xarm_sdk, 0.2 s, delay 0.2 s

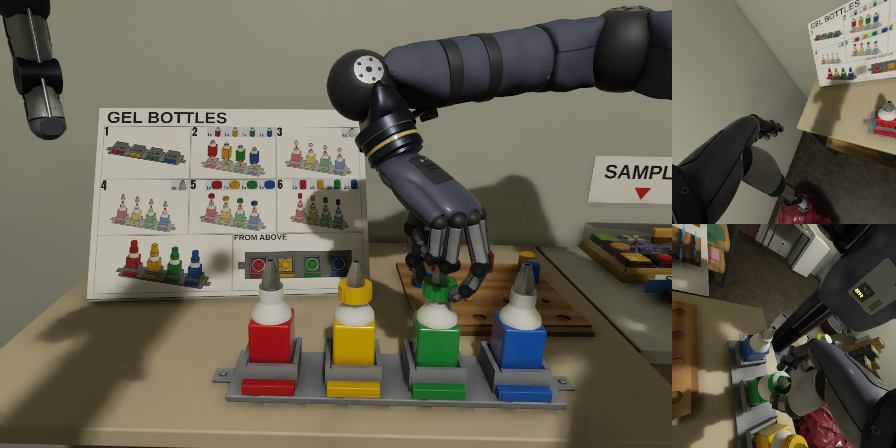R 447 -133 126, 0 0 -100, -100 1 0, 32, tips 15 22 124, 24 70 125, 7 69 126, -10 40 66, -21 39 60. L 523 227 323, 0 0 -100, -100 0 0, 96, tips 15 12 123, 21 -106 124, 4 -106 125, -13 -107 122, -28 -104 102. Base. Camera 201 323 351, 62 -72 -31, -75 -66 2
right.set_servo_cartesian([446.5, -133.5, 126.3, 179.8, 0.2, -90.6])
right.set_gripper_position(287)
right.move_thumb(14.9, 22.3, 124.4)
right.move_index(24.2, 70.3, 125.0)
right.move_middle(6.6, 69.0, 125.8)
right.move_ring(-9.8, 40.2, 66.3)
right.move_little(-21.3, 39.1, 59.7)
left.set_servo_cartesian([523.0, 226.5, 323.0, 180.0, 0.0, -90.0])
left.set_gripper_position(850)
left.move_thumb(15.1, 12.0, 123.1)
left.move_index(21.1, -105.7, 124.2)
left.move_middle(4.0, -106.2, 125.3)
left.move_ring(-12.5, -106.9, 121.5)
left.move_little(-28.1, -104.4, 102.2)
base.move(0.0, 0.0, 0.0)

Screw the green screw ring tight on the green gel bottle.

right.set_servo_cartesian([446.2, -133.4, 126.2, 179.8, 0.2, -95.9])
right.set_gripper_position(139)
right.move_thumb(15.9, 31.2, 123.6)
right.move_index(23.3, 66.6, 125.2)
right.move_middle(6.6, 63.0, 124.3)
right.move_ring(-9.8, 40.2, 65.9)
right.move_little(-21.3, 39.1, 58.7)
left.set_servo_cartesian([523.0, 226.6, 323.0, 180.0, 0.0, -90.0])
